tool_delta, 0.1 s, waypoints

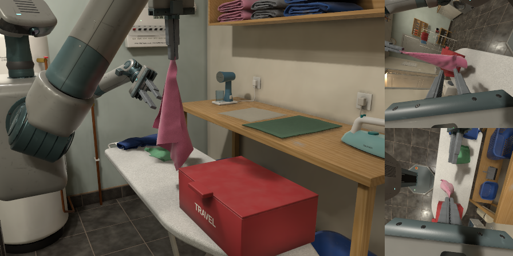R -60 52 1071, 0 99 11, 88 -5 46, 2. L -137 221 1227, 42 37 -83, -55 83 9, 31. Base. Camera 1369, 0 25 97, 100 2 0

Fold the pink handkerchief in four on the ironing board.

R500500500500501500501 L498502499501501485500 B500500500
